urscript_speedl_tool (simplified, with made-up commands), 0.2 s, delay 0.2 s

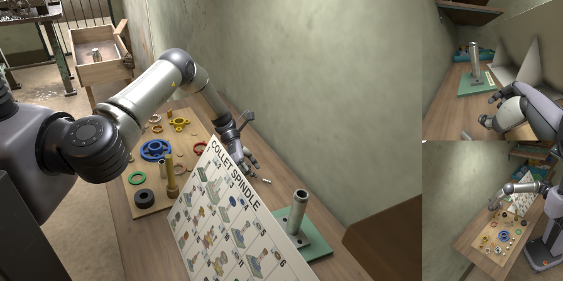R 130 656 671, 70 68 -21, -30 1 -96, 15, tips 12 20 104, 13 59 106, 6 37 62, -9 34 55. Base. Camera 730, -1 62 78, 100 1 0

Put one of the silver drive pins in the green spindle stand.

speedl(in_tool([-0.006, -0.012, -0.003, -0.01, 0.01, -0.01]), a=5)
rq_move(206)
set_thumb([0.000, 0.000, 0.000])
set_index([0.000, 0.000, 0.000])
set_middle([0.000, 0.000, 0.000])
set_ring([0.000, 0.000, 0.000])
set_base([0.201, 0.124, -0.29])
